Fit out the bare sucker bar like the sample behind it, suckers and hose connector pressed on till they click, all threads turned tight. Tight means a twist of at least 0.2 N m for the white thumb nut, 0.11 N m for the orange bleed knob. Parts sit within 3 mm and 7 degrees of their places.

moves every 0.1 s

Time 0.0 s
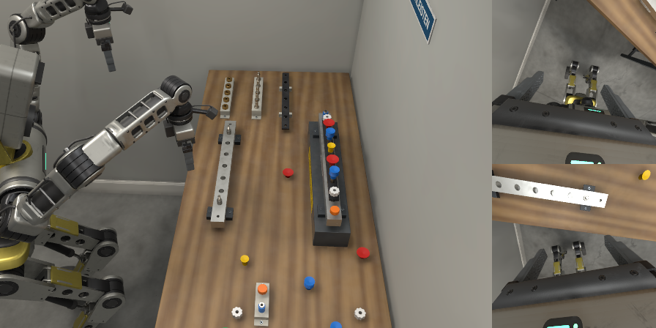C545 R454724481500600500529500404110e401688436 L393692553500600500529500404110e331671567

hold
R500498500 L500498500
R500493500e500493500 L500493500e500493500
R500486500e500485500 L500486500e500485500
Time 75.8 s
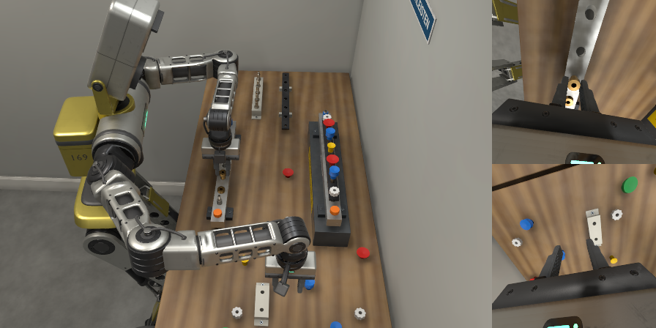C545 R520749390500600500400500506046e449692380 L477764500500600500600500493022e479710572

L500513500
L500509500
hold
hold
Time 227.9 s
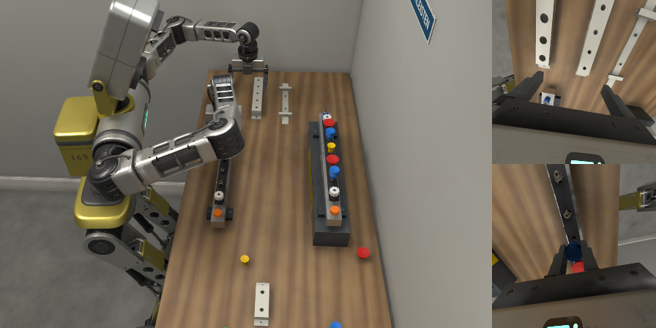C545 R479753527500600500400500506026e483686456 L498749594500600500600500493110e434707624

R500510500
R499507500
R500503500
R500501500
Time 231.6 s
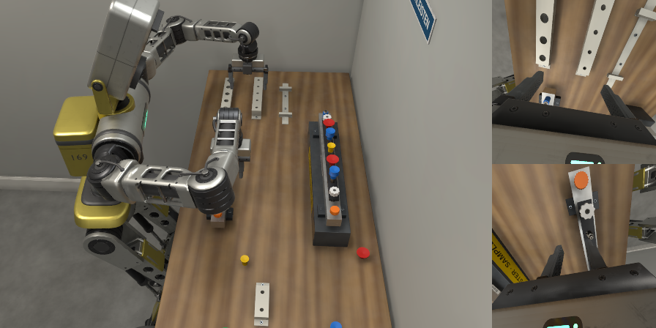C545 R485751483500600501400500506042e477686411 L498749594500600500600500493110e434707624

R509511449
R509510449
R508510449
R508510449
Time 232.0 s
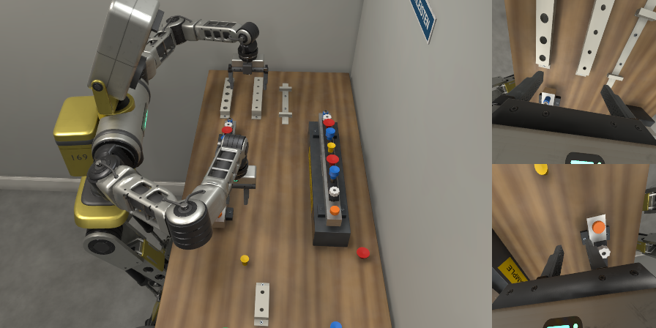C545 R489755461500600501400500506042e465691393 L498749594500600500600500493110e434707624

R508510449
R508512449
R508514450e468512476
R508517455e472511481
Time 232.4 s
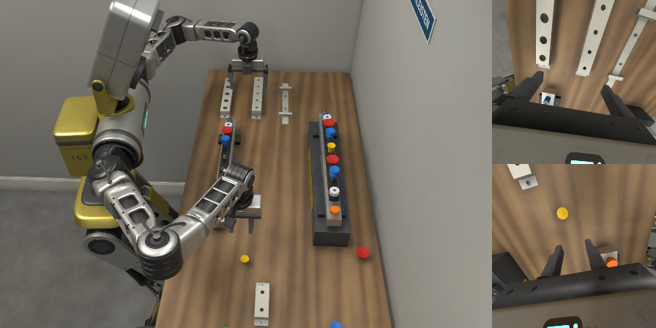C545 R492761439500600500400500506042e451697380 L498749594500600500600500493110e434707624

R507520462e479511487
R504520475e488508493
R502516488e495505497
R500508497e498502499
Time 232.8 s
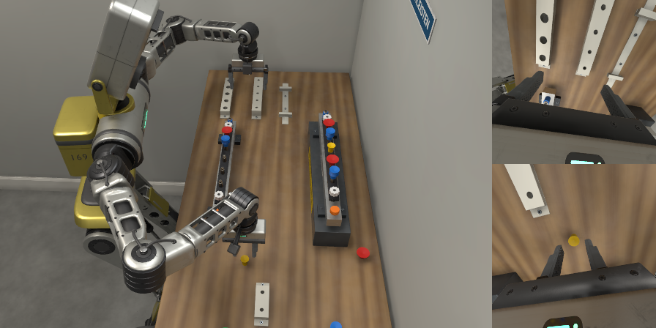C545 R494768427500600500400500506042e445701376 L498749594500600500600500493110e434707624

R500503500 Le501499501
hold
hold
R500500500
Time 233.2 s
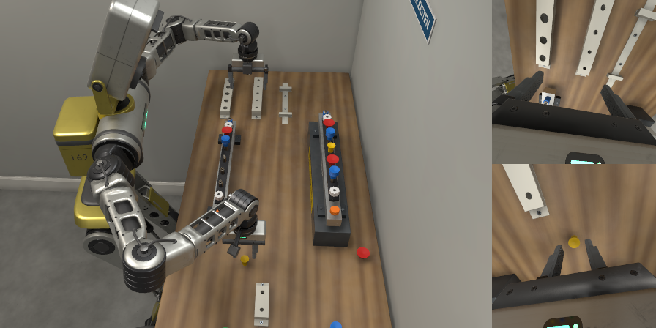C545 R494769427500600500400500506042e445700376 L498749594500600500600500493110e434707624

hold
hold
R500511500
R500522500
R499522500
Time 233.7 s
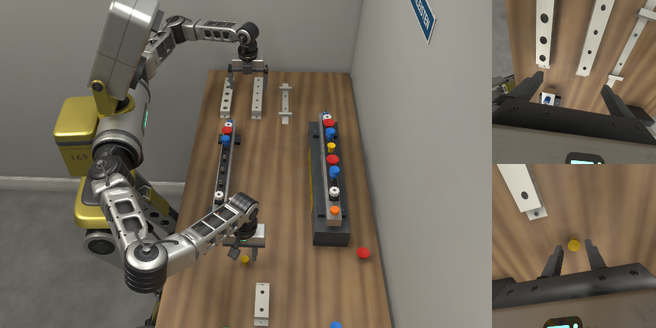C545 R494774427500600500400500506042e446702377 L498749594500600500600500493110e433707624

R499515500
R500508500
hold
hold
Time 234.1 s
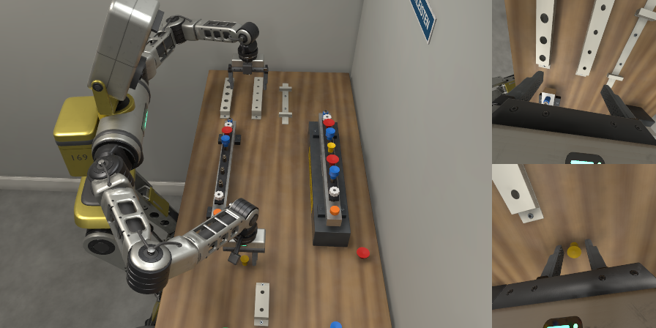C545 R494778427500600500400500506042e446703377 L498749594500600500600500493110e433707624

hold
R500499501500500500471
hold
R500500500
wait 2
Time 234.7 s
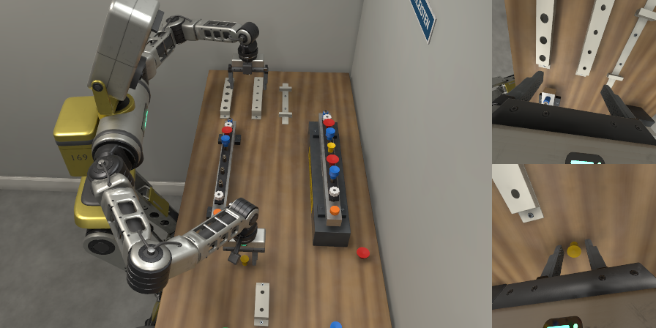C545 R494778427500600500400500506042e446703377 L498749594500600500600500493110e433707624

hold
hold
hold
hold
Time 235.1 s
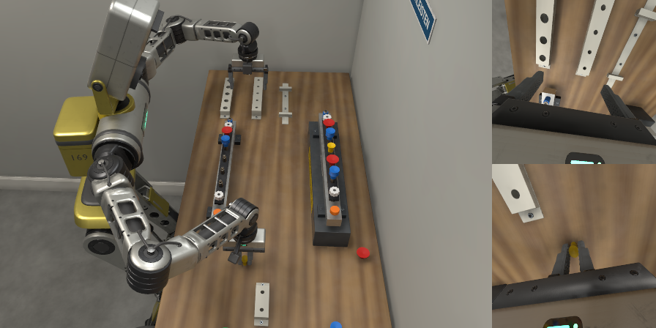C545 R494778427500600500400500506017e446703377 L498749594500600500600500493110e433707624

hold
R500494500500500500495
R500486501
R499477507
R497472515
